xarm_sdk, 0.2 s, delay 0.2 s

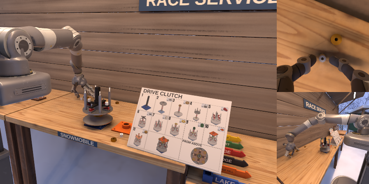R 734 384 36, 19 8 -98, 44 -90 1, 29, tips 0 -27 176, 30 123 158, 0 25 178, -30 125 157. Base. Camera -293 -740 496, 84 48 -27, 50 -86 5
arm.set_servo_cartesian([734.4, 384.0, 36.3, 179.6, -12.0, 25.9])
arm.set_gripper_position(160)
arm.move_thumb(0.0, -27.4, 175.7)
arm.move_index(30.3, 123.4, 158.2)
arm.move_middle(0.0, 24.6, 177.8)
arm.move_ring(-30.3, 124.7, 156.8)
base.move(0.0, 0.0, 0.0)

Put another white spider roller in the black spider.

arm.set_servo_cartesian([733.8, 383.8, 23.7, 179.6, -12.0, 25.9])
arm.set_gripper_position(88)
arm.move_thumb(0.0, -21.2, 175.6)
arm.move_index(30.3, 126.3, 156.0)
arm.move_middle(0.0, 16.9, 178.0)
arm.move_ring(-30.3, 124.5, 157.6)
